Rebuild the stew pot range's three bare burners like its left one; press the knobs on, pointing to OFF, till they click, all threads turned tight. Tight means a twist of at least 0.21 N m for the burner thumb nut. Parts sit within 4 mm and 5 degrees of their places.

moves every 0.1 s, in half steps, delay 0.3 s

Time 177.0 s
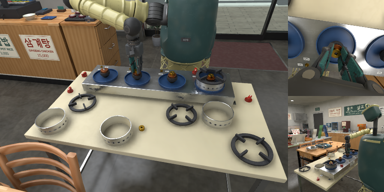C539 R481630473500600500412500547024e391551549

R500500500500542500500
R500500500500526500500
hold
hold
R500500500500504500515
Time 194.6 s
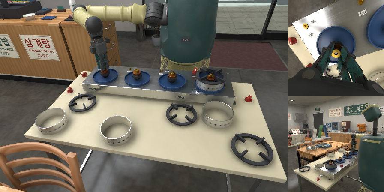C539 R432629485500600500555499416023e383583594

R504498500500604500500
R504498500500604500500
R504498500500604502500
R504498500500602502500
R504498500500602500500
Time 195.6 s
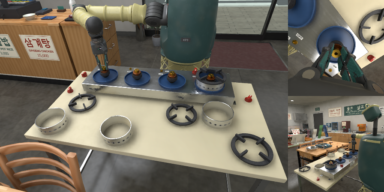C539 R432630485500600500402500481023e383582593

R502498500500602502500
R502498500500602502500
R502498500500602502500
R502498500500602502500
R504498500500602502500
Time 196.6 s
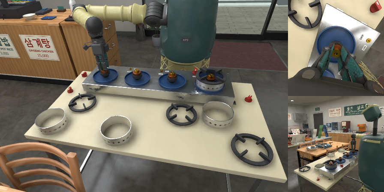C539 R432630485500600500520500598023e383582593

R504498500500532500500
hold
hold
R504498500500498500514
hold
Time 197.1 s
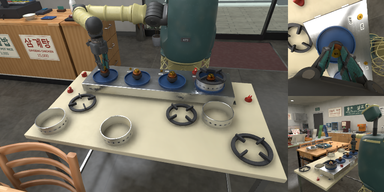C539 R432630485501600500575500567023e383582593

hold
R500498500
R500500500500490500500
R500500500500452500500
R502498500500416500500
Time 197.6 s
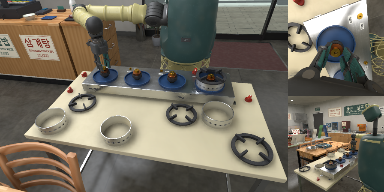C539 R432629484501600500574500567037e383582593

R502498500500402500500
R502500500500398500500e498506496
R500500500500398500500
R500500502502392500500
R502498500500396500500
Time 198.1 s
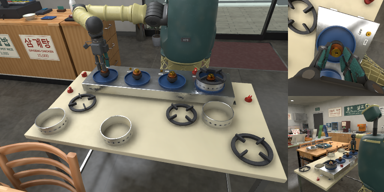C539 R432629484500600500520500598037e383581593

R502498500500398498500
R502500500500398498500
R500500500500398500500
R500498500500400500500
R502498500500400500500
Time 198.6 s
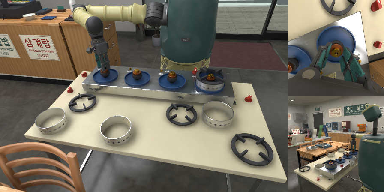C539 R432629485500600500429500571037e383582593

R502500500500398500500
R502500500500398500500
R502498500500398500500
R500498500500398500500
R500498500500398500500
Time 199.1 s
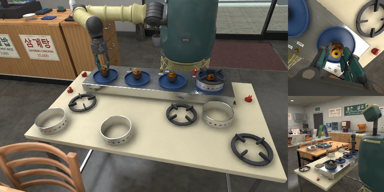C539 R432630484500600500402500481037e383582593

R502500500500398498500
R502500500500398498500
R500498500500400500500
R502498500500398500500
R502500500500398500500
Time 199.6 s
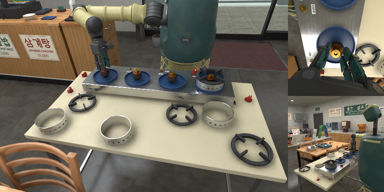C539 R432630484500600500461500408037e383582593

R502500500500398500500
R500500502500398500500
R500498502500398498500
R502498500500400498500
R502500500500398500500
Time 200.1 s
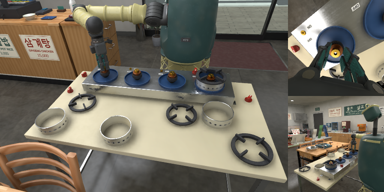C539 R432629484500600499555500416037e383582593

R502500500500398500500
R502498500500400500500
R500498500500430500500
R500500500500472500500
R502500500
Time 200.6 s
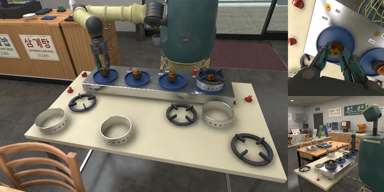C539 R432629484500600500600500499037e383582593

R502498500500500500463
hold
hold
hold
hold
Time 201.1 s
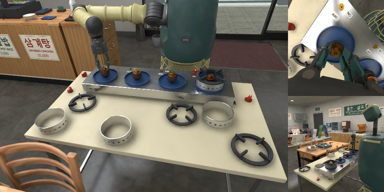C539 R432629484500600500598500521034e383582593

hold
R504500500500544500500
R504500500500586500500
R504500500500600500500
R504500500500604500500
R504500500500604500500
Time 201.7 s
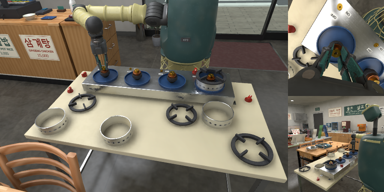C539 R432629485500600500600500508023e383582593

R504500500500604502500
R504500500500604502500
R504500500500602500500
R504500500500602500500
R504500500500604500500
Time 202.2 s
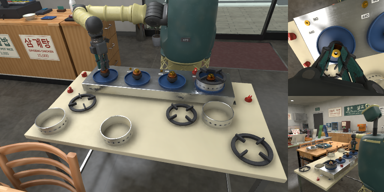C539 R432629485500600500563500422023e383582594

R504500500500604500500
R504500500500604502500
R504500500500604502500
R502500500500602500500
R502500500500602500500e498506498
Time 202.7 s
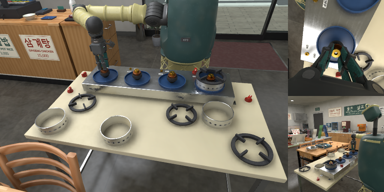C539 R432629485500600500470500404023e384582594

R502500500500604502500
R502500500500602500500
R502500500500602500500
R504500500500602502500
R504500500500602502500
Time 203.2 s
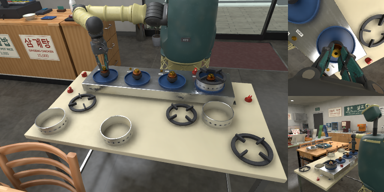C539 R432629485499600500404500472023e383582593

R502500500500602502500
R502500500500602500500
R502500500500602502500
R502500500500602502500
R504500500500602500500
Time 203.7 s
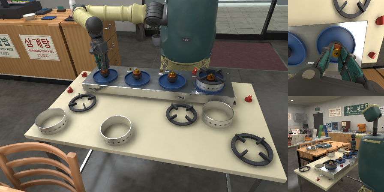C539 R432630485500600501423500564023e383582593

R504500500500602500500
R504500500500602502500
R504500500500600502500
R502500500500600500500
R502500500500574500500
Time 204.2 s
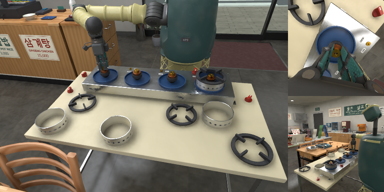C539 R432630485500600500510499599023e383582593

R504500500500534500500
hold
hold
R504500500500498500514
hold
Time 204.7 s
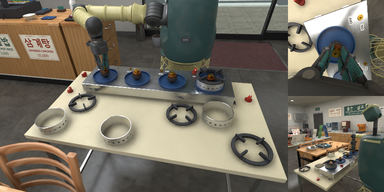C539 R432630485500600501574499567023e383582593

R502500500
hold
R500500500500490500500
R502498500500452500500
R502498500500416498500
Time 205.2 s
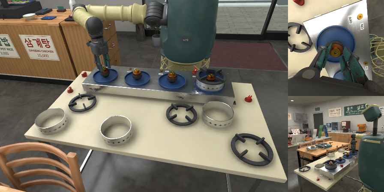C539 R432630484500600501574499568037e383582593

R500500500500402498500
R500500500500400500500
R502498500500398500500
R502498500500398498500
R502500500500398498500
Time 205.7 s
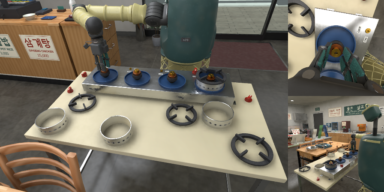C539 R432630484501600501529499596037e383582593

R500500500500398500500
R500498500500398500500
R502498500500398500500
R502498500500398500500
R502498500500398498500
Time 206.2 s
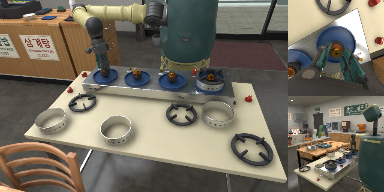C539 R432630484500600501436500577037e383581593

R502500500500398498500
R500500500500398500500
R500498500500398500500
R502498500500398500500
R502500500500400500500
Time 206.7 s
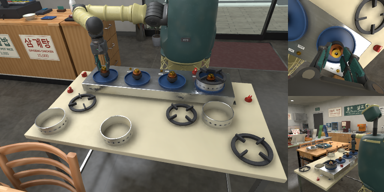C539 R432630484500600500401500490037e383581593

R502500500500400498500
R502500500500398498500
R500500502500398500500
R500500502500398500500
R502498500500398500500e498506500
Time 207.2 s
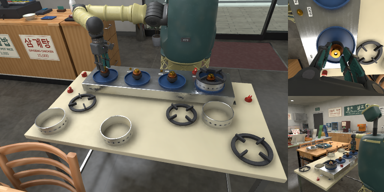C539 R432630484500600500452500412037e383582593

R502498500500398498500
R502500500500398498500
R500500500500400500500
R502500500500400500500
R502498500500398500500
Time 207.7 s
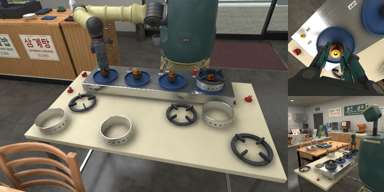C539 R432630485500600500547500412037e383583593

R500498500500398498500
R500498500500400498500
R502500500500430500500
R502500500500472500500
R502498500500494500500
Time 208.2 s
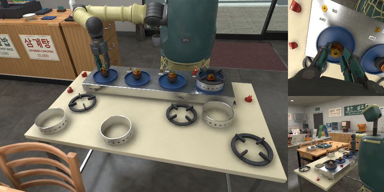C539 R432630484501600500599499490037e383583593

R500498500500500500463
hold
hold
hold
hold
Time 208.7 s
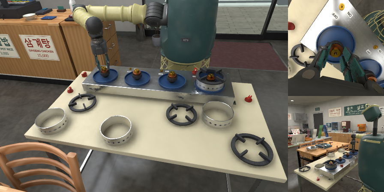C539 R432630484501600500598499522037e383582593

hold
R504500500500544500500
R504500500500588500500
R504500500500600502500
R504500500500602502500
R504500500500602502500
